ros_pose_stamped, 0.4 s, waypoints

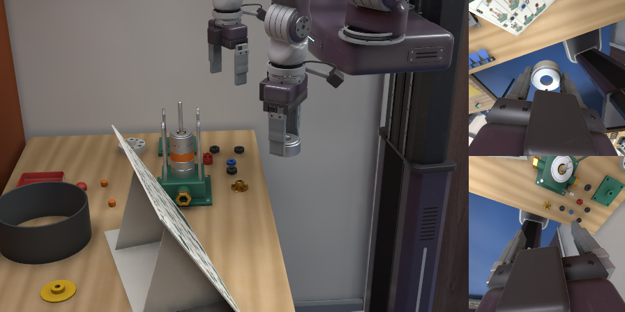R 309 -69 317, 0 0 -100, 43 -90 0, 94. L 265 332 318, 0 0 -100, -57 -82 0, 59. Base. Camera 541 1469 855, -14 -89 -44, -99 16 -1
right_pose: {position: {x: 0.3091, y: -0.0689, z: 0.3174}, orientation: {x: -0.976, y: -0.219, z: -0.002, w: 0.000}}
right_gripper: {position: 0.0940}
left_pose: {position: {x: 0.2649, y: 0.3317, z: 0.3185}, orientation: {x: -0.954, y: 0.301, z: -0.001, w: 0.001}}
left_gripper: {position: 0.0590}
base: {forward: 0.0000, left: 0.0000, turn_left: 0.000}

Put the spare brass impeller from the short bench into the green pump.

right_pose: {position: {x: 0.3076, y: -0.0685, z: 0.3178}, orientation: {x: -0.976, y: -0.219, z: -0.002, w: 0.000}}
left_pose: {position: {x: 0.2633, y: 0.3320, z: 0.3194}, orientation: {x: -0.954, y: 0.301, z: -0.001, w: 0.001}}
left_gripper: {position: 0.0490}
base: {forward: -0.0411, left: 0.0069, turn_left: -0.084}
